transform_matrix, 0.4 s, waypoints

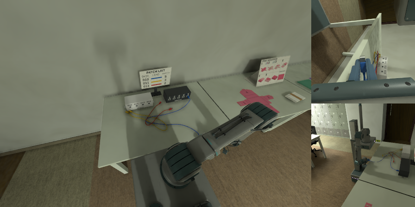R 194 -285 27, 35 87 -34, 9 32 94, 12. Base. Camera -2 127 813, 63 -19 -76, -29 -96 0
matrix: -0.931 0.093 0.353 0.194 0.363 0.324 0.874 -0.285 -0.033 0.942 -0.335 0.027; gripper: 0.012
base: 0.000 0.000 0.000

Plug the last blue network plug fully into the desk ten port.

matrix: -0.998 -0.012 0.061 0.224 0.036 0.696 0.717 -0.240 -0.051 0.718 -0.695 0.066; gripper: 0.000
base: 0.000 0.000 -0.001
